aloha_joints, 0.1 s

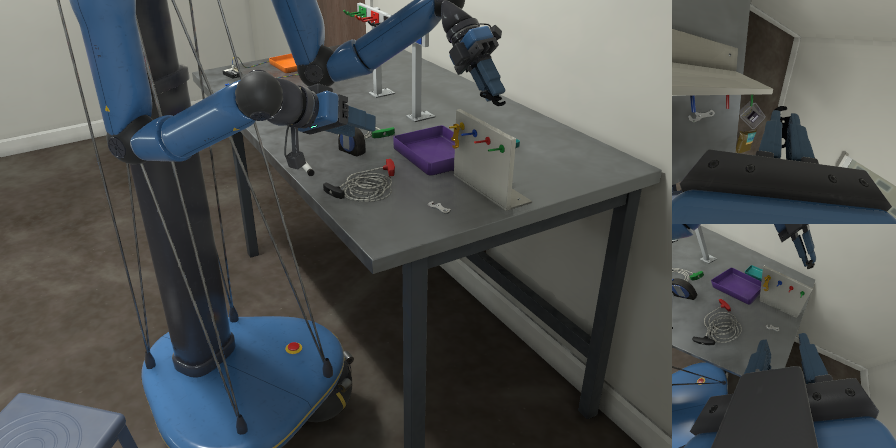R joints -5 -8 127 53 -85 -81, 428 -9 261, 30 82 -48, 91 -10 40, 42. L joints 21 9 115 33 -90 -128, 572 276 252, 64 -33 -69, 62 -32 72, 13. Torso joints 750. Base. Camera 1035 -967 724, -49 71 -51, 84 54 -6
[0.367, 0.149, 2.016, 0.570, -1.565, -2.239, 0.14, -0.083, -0.144, 2.212, 0.926, -1.475, -1.407, 0.45, 0.750, 0.000, 0.000, 0.000]

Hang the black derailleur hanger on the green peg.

[0.326, 0.104, 2.059, 0.676, -1.617, -2.108, 0.00, -0.083, -0.145, 2.212, 0.926, -1.475, -1.407, 0.45, 0.750, 0.000, 0.000, 0.000]
